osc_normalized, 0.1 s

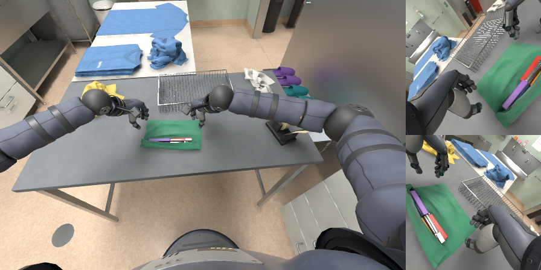R 571 -31 910, -3 8 -100, 93 36 0, 34, tips 15 23 124, 21 71 125, 4 71 126, -13 72 122, -28 73 109. L 590 193 910, 0 0 -100, -92 40 0, 34, tips 15 -22 124, 21 -72 125, 4 -71 125, -12 -72 122, -28 -74 110. Base. Head -6 54. Camera 123 -7 1438, 58 -6 -81, -10 -99 0

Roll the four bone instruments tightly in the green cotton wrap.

[0.010, -0.005, 0.000, 0.001, -0.001, 0.024, 0.29, 0.000, 0.000, 0.000, 0.000, 0.000, 0.000, 0.000, 0.000, 0.000, 0.000, 0.000, 0.000, 0.000, 0.000, 0.000, 0.015, -0.001, 0.002, 0.000, 0.005, -0.036, 0.29, 0.000, 0.000, 0.000, 0.000, 0.000, 0.000, 0.000, 0.000, 0.000, 0.000, 0.000, 0.000, 0.000, 0.000, 0.000, 0.000, 0.000, 0.000, 0.000, 0.000]
